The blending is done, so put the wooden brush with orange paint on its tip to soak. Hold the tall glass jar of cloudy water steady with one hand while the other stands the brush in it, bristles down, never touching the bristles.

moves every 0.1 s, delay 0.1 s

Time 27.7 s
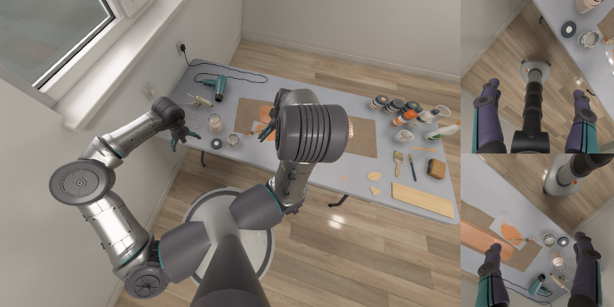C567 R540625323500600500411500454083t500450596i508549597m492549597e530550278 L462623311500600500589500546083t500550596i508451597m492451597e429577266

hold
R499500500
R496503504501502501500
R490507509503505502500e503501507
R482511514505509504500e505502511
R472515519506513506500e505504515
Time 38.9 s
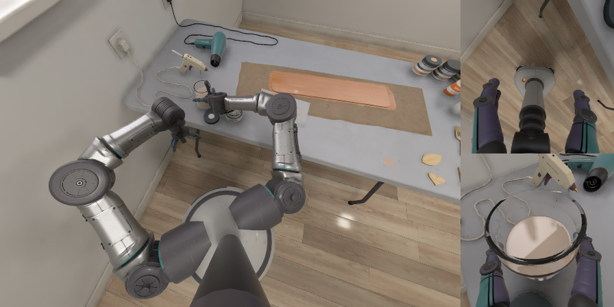C567 R472633375454553571584500555083t500450596i508550597m492549597e540594323 L462624312500600502590499545083t500550596i508451597m492451597e429577266

R516478476e525489494 L500501510513506498500
R517473479498501501500 L500502512515507498500
R517470487496504501500t500502500i500498500m500498500 L500502513517508499500
R521474498492508503500t500506500i500494500m500495500 L500502513517508499500
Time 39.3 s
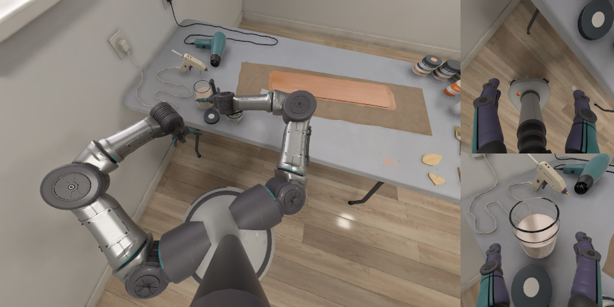C567 R480621367455555570585502553083t500450596i508549597m492549597e551587319 L462624318504597526594488532083t500550596i508451597m492451597e425577264

R527481507487512505500t500509499i500491499m500492499 L500502513517508499500
R532488512484516505500t500510495i500490495m500490495 L501502514517508499500
R535492513483518506500t500510493i500489492m500489492 L500502514517508499500
R536494512483519506500t500509491i500489490m500489490 L500502513517507500500
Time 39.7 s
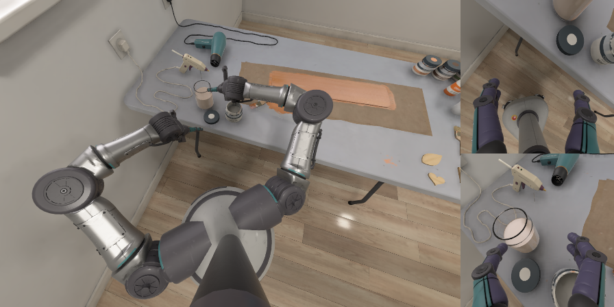C567 R491616370464565567593516534067t500460594i508539595m492539595e556585317 L462625323509589546596481519083t500550596i508451597m492451597e423578262

R537495511483520505500t500509491i500490491m500490491 L500502513517506501500
R537496511484520505500t500509493i500490494m500490494 L500502513517506501500
R537497510485521504500t500510496i500490497m500490497 L500503513517506502500
R538499510486522503500t500508499i500496499m500496499 L501503513517506502500
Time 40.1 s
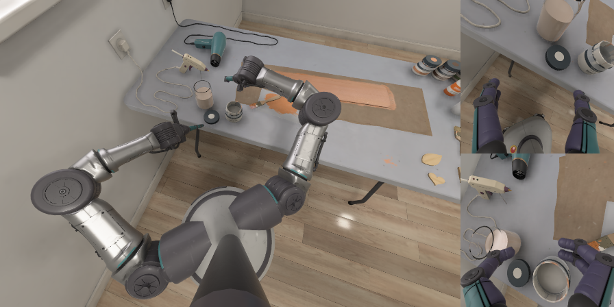C567 R510614376479580556596529495041t500473584i508524585m492525585e561585315 L462626330513572568598480502083t500550596i508451597m492451597e420580262

R538501510487523503500t500507500i500496500m500496500 L501502513518506502500
R538504509487523502500t500504500i500499500m500499500 L500502514518505503500
R538508508488523502500t500507498i500495499m500495499 L500503515518505503500
R538512508489524501500t500499500i500498500m500498500 L501503517517505503500
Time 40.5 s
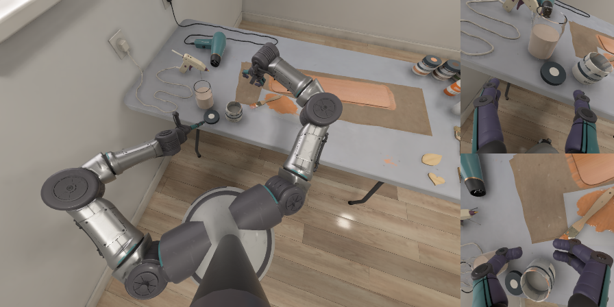C567 R527616380493589544586528458030t500480584i508521585m492521585e561586315 L462627337517553583598485490083t500550596i508451597m492451597e417587264

R538515507490525500500t500499500i500499500m500499500 L503502519517504503500
R538521507491525499500t500502499i500495499m500495499 L505503523516503503500
R538527507492525498500t500499500i500500501m500499500 L506504527516503503500
R537530506493524498500t500502500i500498500m500498500 L506504528515503503500
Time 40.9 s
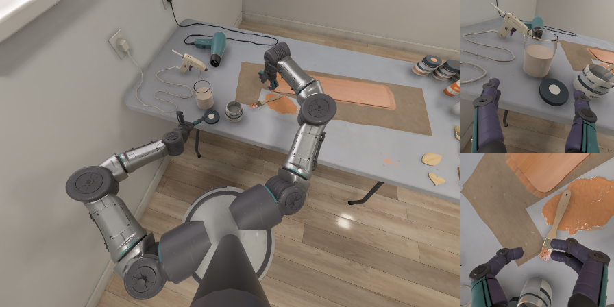C567 R541624382506594533567520429026t500481583i508518584m492518584e560588317 L464628345519535592598492482083t500550596i508451597m492451597e418596267

R533529506494522498500t500499501i500502501m500502501 L506503525514502503500
R526523504495517498500 L505502519511501503500
R516515502497511498500 L503502512507501502500
R508507501498505499500i500501500m500501500 L501500506
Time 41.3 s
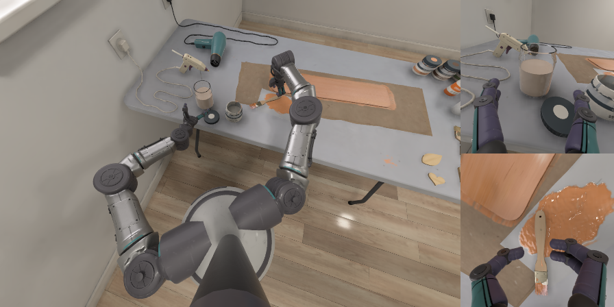C567 R554635384517596521544512411027t500480584i508519585m492519585e557594320 L466629355521519596598499479083t500550596i508451597m492451597e422607272

hold
hold
hold
hold
R501504501 L501501505
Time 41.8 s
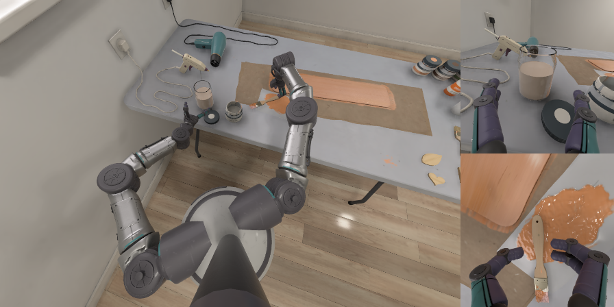C567 R555636384518596519542510410028t500480584i508519585m492519585e555596321 L466629356521518596598500479083t500550596i508451597m492451597e423609273

R503510503500501500500 L502503511
R504517505 L504504519
R504521505500501500500 L506504525
R503519504 L506503526
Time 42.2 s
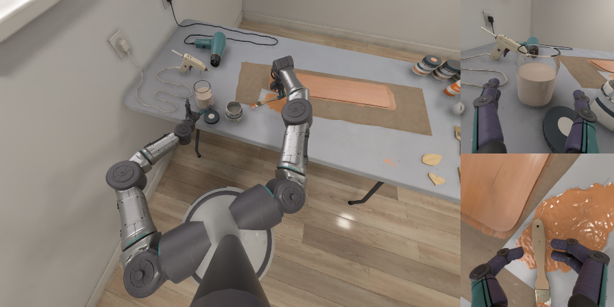C567 R557642386518597519541510409028t500480584i508519585m492519585e553599322 L467631362521518596598500479083t500550596i508451597m492451597e427610275

R502514502501501500500 L505502523
R501510501 L505501520
R500508500 L504500518501500500500
R500505500 L503499513
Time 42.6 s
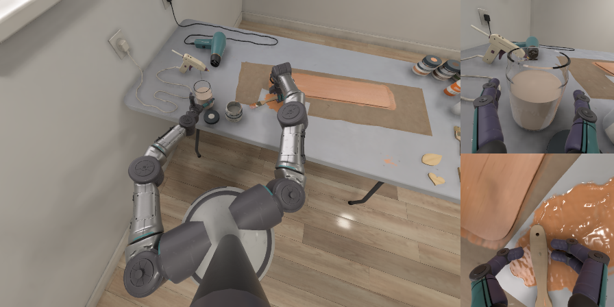C567 R557648387518596520540511409028t500480584i508519585m492519585e551603323 L470632373521517596598500478083t500550596i508451597m492451597e442613281

R500503500t500502500i500498500m500498500 L502499507t500498500i500502500m500502500
Rt500506500i500495500m500496501 Lt500495500i500505500m500505500
R500503500t500505500 L500500502t500495500i500505500m500505500
Rt500504500i500495500m500496501 Lt500495500i500505500m500505500
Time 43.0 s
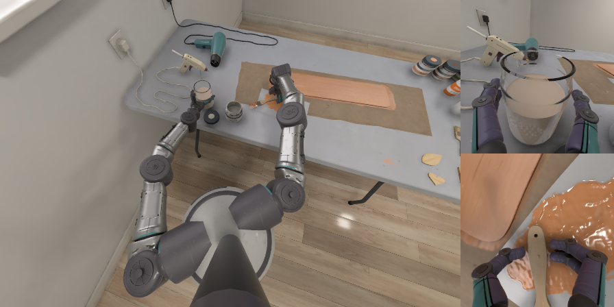C567 R558649387518596519540511409023t500483584i508517585m492517583e551604323 L470632375521517596598500478082t500547596i508454597m492454597e446614282

Rt500502500i500495500m500496502 L500500501t500497501i500502501m500502501
Rt500502500i500495500 Lt500488502i500509502m500509502
R500502501500500500500t500497500i500497500m500497502 Lt500478502i500518503m500517503
Rt500501498i500497498m500500501 Lt500472500i500523502m500523502
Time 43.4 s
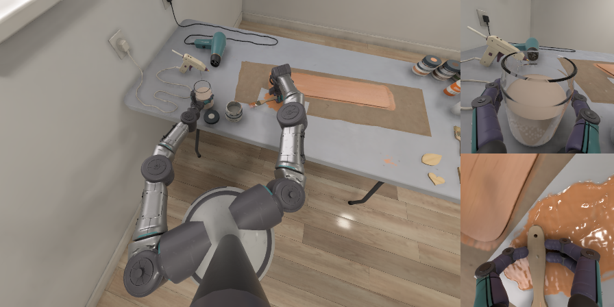C567 R558649387518596519540511409017t500485585i508513585m492513583e551604323 L470632376521517596598500479074t500543597i508457597m492457598e447614282

Rt500508495i500493496m500495499 Lm500522501
R500502500t500514492i500490494m500492497 Li500521501
Lt500476500i500519501m500519501
Ri500489494m500491497 Lt500478500i500517501m500517501
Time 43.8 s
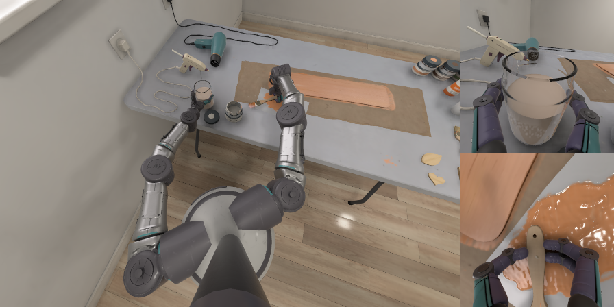C567 R558649387518596519540511409016t500485583i508512585m492512582e551604323 L470632376521517596598500479072t500542597i508458598m492459598e447614282

Rt500513492i500488494m500490497 Lt500480501i500515501m500514501
R500500500 Lt500483501i500513501m500512501
R500497500t500514492 Lt500486501i500511501m500511501
R500492500 Lt500488501i500509501m500509501
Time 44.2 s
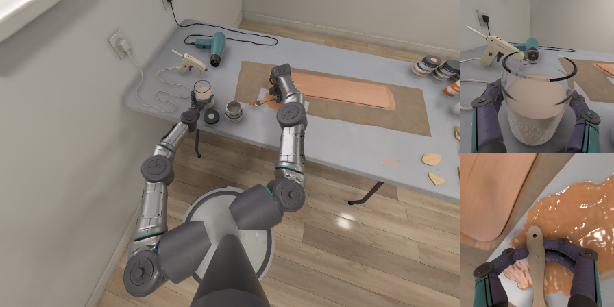C567 R558648387518596519540511409015t500485584i508512585m492512584e551603323 L470632376521517596598500479073t500542597i508458597m492458597e447614282

R500484499t500514491i500487492m500489495 Lt500490501i500508501m500508501
R500473497 Lt500492501i500506501m500506501
R499464495 Lt500493501i500505501m500505501
R496460495500498501500 Lt500494501m500504501
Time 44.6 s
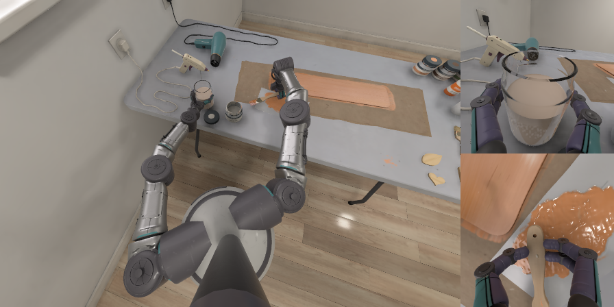C567 R557640386518596519540511409015t500486585i508512586m492512584e552600322 L470632376521517596598500479074t500543597i508458597m492458597e447614281

R491462496501494502500 Lt500495501i500504501
R481470499503488505500
R473480502505483507500
R467486504506480508500 Lt500493501i500506501m500506501
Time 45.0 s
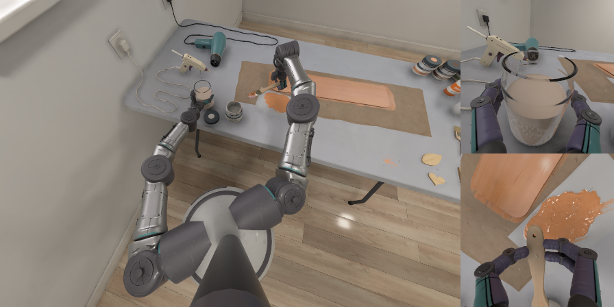C567 R550625386508596526554518417015t500486585i508511586m492512584e554591320 L470632376521517596598500479075t500543596i508457597m492457597e447614282

R464489505506478508500 Lt500492501i500507501
R463491504507477508500 Lt500490501i500508501m500508501
R463491504509477508500
R463491503511477507500 Lt500491501
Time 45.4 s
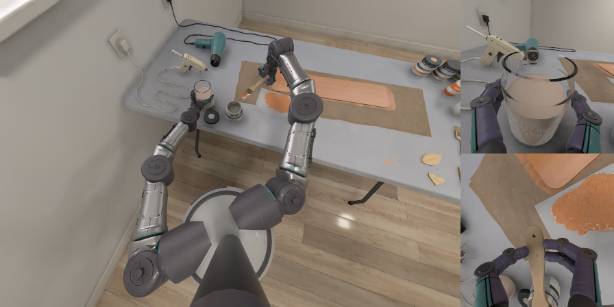C567 R535621387489593534573531438015t500485585i508511585m492512584e554590320 L470632376521517596598500479074t500543596i508458597m492458597e447614281

R463492503512478506500t500515489i500488493 Lt500492501i500507501m500507501
R464491503512478506500 Lt500494501i500505501m500505501
R465490502512478506500 Lt500495501i500504501m500504501
R465486501514479506500 Lt500496501i500503501m500503501
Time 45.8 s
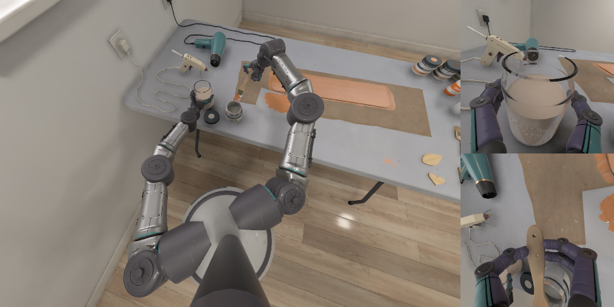C567 R519617389468585542584546472015t500485585i508511585m492512584e554590320 L470632376521517596598500479074t500543596i508458597m492458597e447614281

R465480500515480505500 Lt500497501
R466476500516481505500 Lt500496501
R467474499517482505500 Lt500494501i500506501m500506501
R468473499518483504500 Lt500491501i500507501m500507501
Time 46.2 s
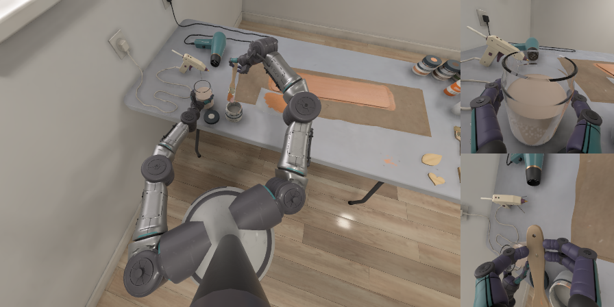C567 R502607389446569548582555514015t500486585i508511585m492512584e551590320 L470632376521517596598500479075t500543596i508457597m492457597e447614281

R469473498519483504500 Lt500490501i500508501m500508501
R469474497520484504500
R470475497520485504500 Lt500492501i500506501m500506501
R471477496521486504500 Lt500493501i500505501
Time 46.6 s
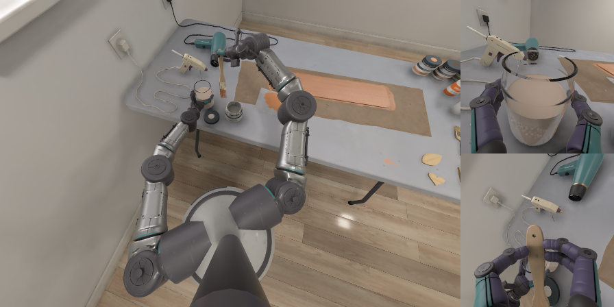C567 R490596388432553551573551545015t500486585i508511585m492512584e548589321 L470632376521517596598500479074t500543596i508458597m492458597e447614281

R472478495522487504500 Lt500495501i500504501m500504501
R473480494522488504500 Lt500496501i500503501m500503501
R474484494522489504500 Lt500497501
R476488493523491504500
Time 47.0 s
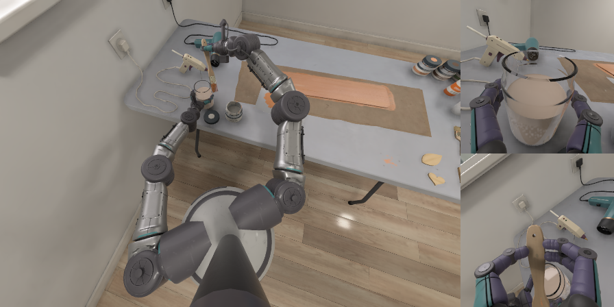C567 R476586386418529550557533575015t500486585i508511585m492512584e543591322 L470632376521517596598500479075t500543596i508457597m492457597e447614282

R478491493524492505500 Lt500495501i500505501m500505501
R479493493524493505500 Lt500492501i500506501m500506501
R480495493522494504500 Lt500491501i500507501m500507501
R485496494516495503500
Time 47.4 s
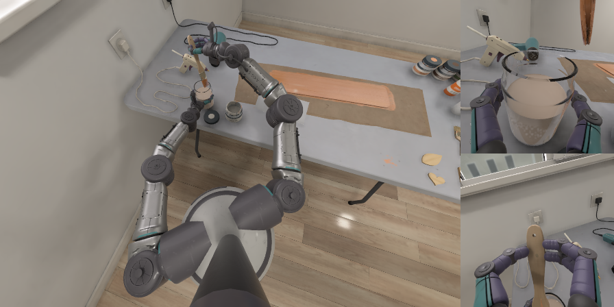C567 R468583383412508548548511587015t500486585i508511585m492512584e542596323 L470632376521517596598500479074t500543596i508457597m492458597e447614281

R490497496510496502500
R496498498505498501500 Lt500493501i500506501m500506501
R499499499 Lt500494501i500505501m500505501
Lt500495501i500504501m500504501
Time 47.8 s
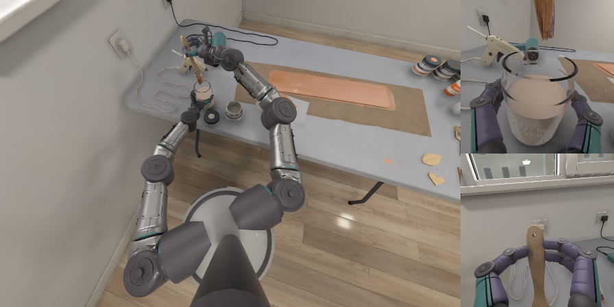C567 R464582381410500544544500590015t500486585i508511585m492512584e539600324 L470632376521517596598500479074t500543596i508457597m492458597e447614281

Rt500515487i500489494 Lt500496501
R500501500 Li500503501m500503501
R499504500500500499500
R498509501 Lt500495501i500504501m500504501
R497516502500500498500 Lt500493501i500506501m500506501
R496523503499500497500 Lt500492501i500507501m500507501
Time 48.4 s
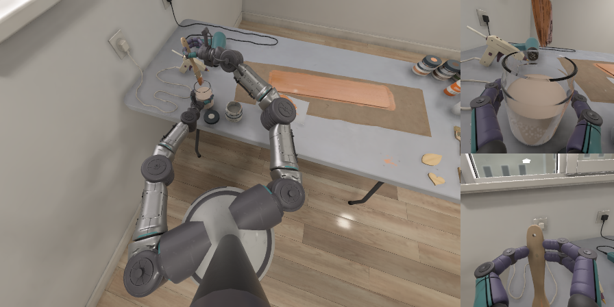C567 R463585382410501544544500590015t500486585i508511585m492512584e538602324 L470632376521517596598500479075t500543596i508457597m492457597e447614282

R496527503498500495500
R496529503497500493500
R496530502497500493500 Li500506501m500506501
R496530501497500493500 Lt500494501i500505501m500505501
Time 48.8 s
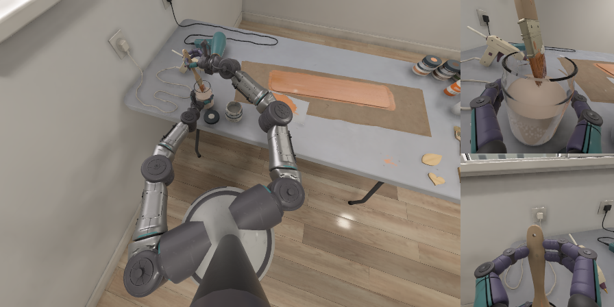C567 R462595383411508544544499590015t500486585i508511585m492512584e537604325 L470632376521517596598500479074t500543596i508458597m492458597e447614281

R497527501497500493500 Li500504501m500504501
R498523501497500494500 Lt500496501i500503501
R499518501497501495500 Lm500503500
R499515500497500495500
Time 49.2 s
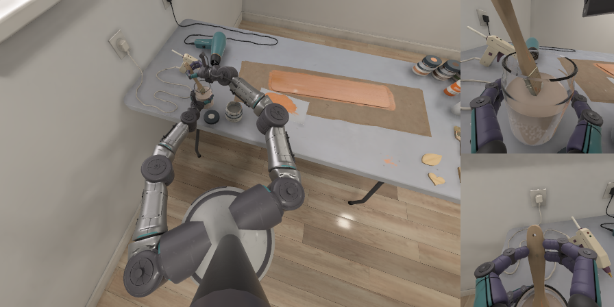C567 R460609384412520543544499590015t500486585i508511585m492512584e535608325 L470632376521517596598500479075t500543596i508457597m492458597e447614281

R500513499498500496500 Lt500494501i500505501m500505501
R500512500499500497500
R500508500499500497500 Lt500495501i500504500m500504501
R500505500i500489495
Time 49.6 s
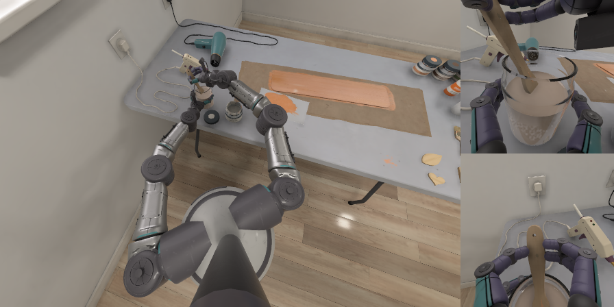C567 R460614384414526543544499590015t500486585i508511585m492512584e535608325 L470632376521517596598500479074t500543596i508457597m492458597e447614281

hold
Lt500496501i500503501
Lt500497501m500503501
Lt500498501i500502501m500502501
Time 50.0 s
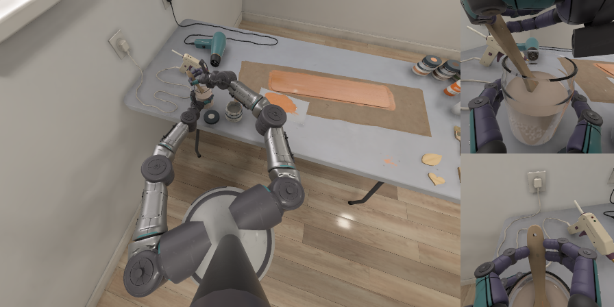C567 R460615384414527543544499590015t500486585i508511586m492513585e535609325 L470632376521517596598500479075t500543596i508457597m492458597e447614281

R500500499t500512491i500491495m500491495
Rt500504498i500497499m500497499 Lt500495501i500504501m500505501
Rt500499500i500501500m500500501 Lt500491501i500507501m500508501
R501499499m500501500 Lt500488501i500509501m500510501
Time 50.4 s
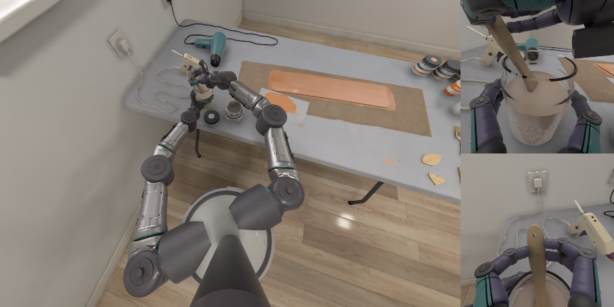C567 R460615384414527543544499590015t500486585i508512586m492513585e535609325 L470632376521517596598500479075t500543596i508457597m492457597e447614281

R502499499t500499500 Lm500509501
R505497498t500498500i500502500m500502499 Lt500490501i500507501m500508501
R509496496t500497500i500504500m500503500 Lt500494501i500505501m500505501
R516493492t500494500i500507500m500507500 Lt500498500i500502500m500502500
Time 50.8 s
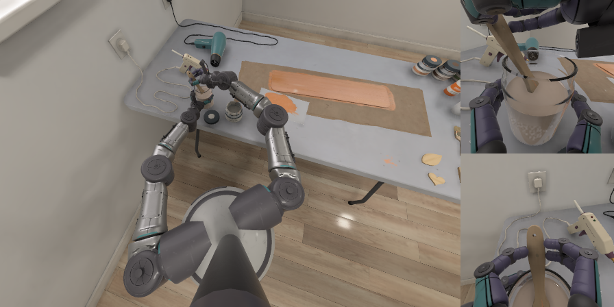C567 R461615383414527543544499590017t500485585i508512586m492514585e537608325 L470632376521517596598500479073t500543596i508458597m492458597e447614281

R522489488t500492499i500509499m500509500 L500500499t500501500i500499500m500499500
R529485485t500491500i500511499m500511500 L499500495
R533481483t500490500i500511500m500511502 L498500490t500501500i500499500m500499500
R534479482m500508501 L496499481t500501500i500499500m500499500
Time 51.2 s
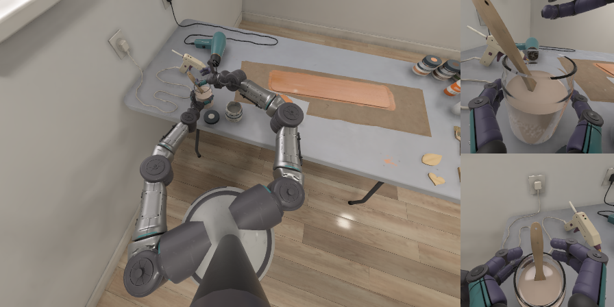C567 R471610379414527543544499590033t500477584i508521586m492522585e549605324 L470632375521517596598500479076t500544596i508456596m492457597e445614281

R533479483t500495500m500504500 L494499473t500505500i500495500m500495500
R525484487 L492498466t500506500i500494500m500494500
R516490491 L491496462
R507495495 L491495460
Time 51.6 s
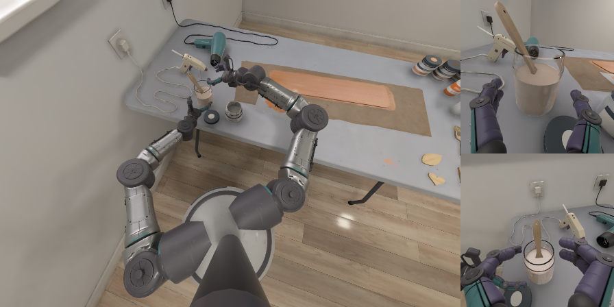C567 R484602372414527543544499590047t500470584i508528586m492529586e563601319 L467631364521517596598500479083t500548596i508452596m492453597e430612277

L493495462e470495480
R500499500e500496499 L495497471e480499483
L497498482
L499498491
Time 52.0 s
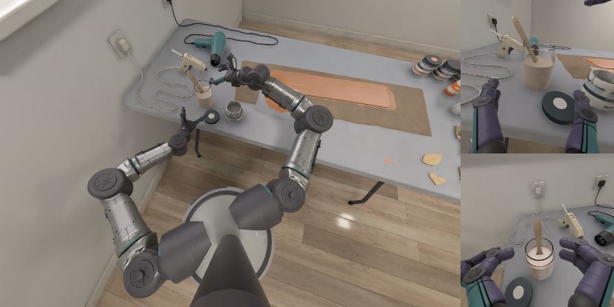C567 R486601371414527543544499590048t500470584i508529586m492528586e565600318 L464629348521517596598500479083t500550596i508450596m492450597e416609268

hold
hold
L500500500
hold
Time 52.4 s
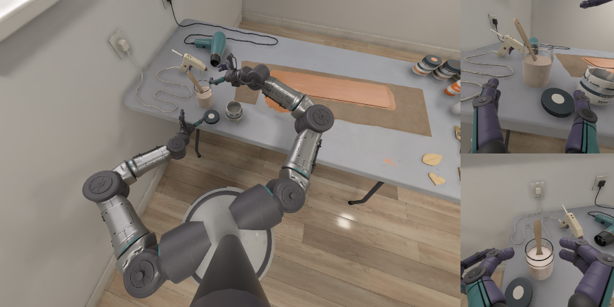C567 R486601371414527543544499590048t500470584i508529586m492528586e565600318 L464629346521517596598500479083t500550596i508450596m492451597e416609267

hold
hold
hold
hold
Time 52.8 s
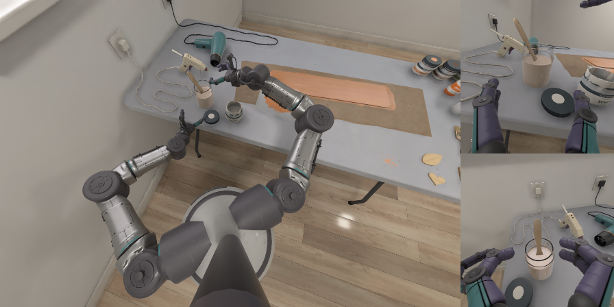C567 R486601371414527543544499590048t500470584i508529586m492528586e565600318 L464629346521517596598500479083t500550596i508450596m492451597e416609267

hold
hold
hold
hold
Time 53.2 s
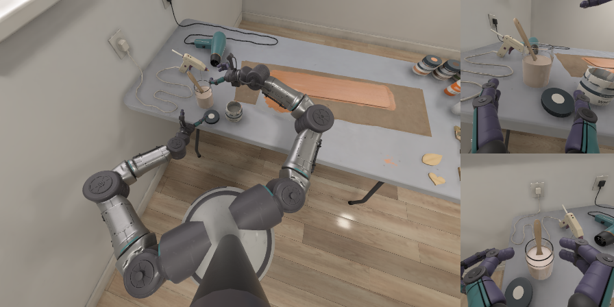C567 R486601371414527543544499590048t500470584i508529586m492528586e565600318 L464629346521517596598500479083t500550596i508450596m492451597e416609267

done
